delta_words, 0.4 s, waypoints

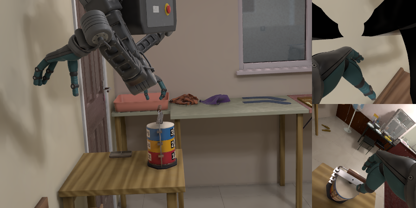R -26 343 1978, 0 100 0, 100 0 -5, 48, tips 15 15 125, 21 78 125, 4 77 126, -13 77 122. L -290 164 1212, -24 96 12, 87 27 -40, 96, tips 15 12 123, 21 -106 124, 4 -106 125, -12 -107 122. Base. Camera 671, -1 19 98, 100 6 0

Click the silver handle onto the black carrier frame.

R left 45 up 46 away 2 tipaway 0 close 2t500501500i500500500m500500500r500500500 L right 0 B500500500
